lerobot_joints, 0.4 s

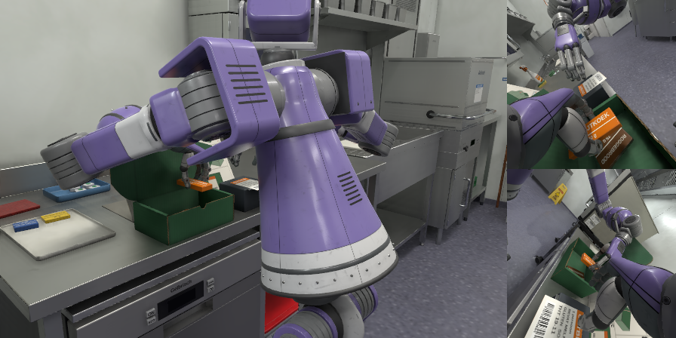R joints 5 63 16 132 95 -69 -52, 343 -229 1053, 29 8 -95, 18 97 14, 58, tips 15 11 124, 21 83 125, 4 83 125, -13 84 122. L joints 80 27 -71 108 80 -67 -16, 382 -62 1015, -1 0 -100, 0 100 0, 36, tips 15 -21 124, 22 -72 125, 4 -72 125, -13 -71 122. Torso joints 502. Base. Camera -469 641 1344, 65 -72 -26, -74 -67 1
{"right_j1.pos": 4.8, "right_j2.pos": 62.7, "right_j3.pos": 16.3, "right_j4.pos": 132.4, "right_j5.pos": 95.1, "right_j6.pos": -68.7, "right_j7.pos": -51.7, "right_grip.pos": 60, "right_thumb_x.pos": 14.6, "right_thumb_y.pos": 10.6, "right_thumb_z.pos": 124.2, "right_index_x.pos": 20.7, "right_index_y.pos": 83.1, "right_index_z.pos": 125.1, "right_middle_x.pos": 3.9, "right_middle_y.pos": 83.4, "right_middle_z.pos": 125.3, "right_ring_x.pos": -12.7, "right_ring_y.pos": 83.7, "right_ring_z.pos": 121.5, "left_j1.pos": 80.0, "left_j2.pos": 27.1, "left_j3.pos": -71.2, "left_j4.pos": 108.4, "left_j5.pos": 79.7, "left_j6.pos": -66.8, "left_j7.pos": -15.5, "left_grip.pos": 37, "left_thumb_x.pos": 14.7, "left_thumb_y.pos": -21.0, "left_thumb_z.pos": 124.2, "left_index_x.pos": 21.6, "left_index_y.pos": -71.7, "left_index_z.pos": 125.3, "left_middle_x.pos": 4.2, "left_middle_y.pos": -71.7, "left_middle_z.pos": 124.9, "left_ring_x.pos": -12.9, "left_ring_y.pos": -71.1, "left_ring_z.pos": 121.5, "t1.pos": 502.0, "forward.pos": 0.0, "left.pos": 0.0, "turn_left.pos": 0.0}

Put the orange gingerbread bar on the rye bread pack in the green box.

{"right_j1.pos": 4.8, "right_j2.pos": 62.6, "right_j3.pos": 16.3, "right_j4.pos": 132.4, "right_j5.pos": 95.1, "right_j6.pos": -68.7, "right_j7.pos": -51.8, "right_grip.pos": 60, "right_thumb_x.pos": 14.6, "right_thumb_y.pos": 10.6, "right_thumb_z.pos": 124.2, "right_index_x.pos": 20.5, "right_index_y.pos": 83.4, "right_index_z.pos": 125.1, "right_middle_x.pos": 3.9, "right_middle_y.pos": 83.6, "right_middle_z.pos": 125.4, "right_ring_x.pos": -12.6, "right_ring_y.pos": 83.9, "right_ring_z.pos": 121.5, "left_j1.pos": 76.7, "left_j2.pos": 27.4, "left_j3.pos": -74.4, "left_j4.pos": 106.7, "left_j5.pos": 76.5, "left_j6.pos": -62.5, "left_j7.pos": -17.6, "left_grip.pos": 22, "left_thumb_x.pos": 13.7, "left_thumb_y.pos": -32.1, "left_thumb_z.pos": 122.1, "left_index_x.pos": 21.4, "left_index_y.pos": -66.0, "left_index_z.pos": 124.2, "left_middle_x.pos": 3.7, "left_middle_y.pos": -68.3, "left_middle_z.pos": 124.0, "left_ring_x.pos": -12.6, "left_ring_y.pos": -69.1, "left_ring_z.pos": 121.4, "t1.pos": 502.2, "forward.pos": 0.0, "left.pos": 0.1, "turn_left.pos": 0.0}
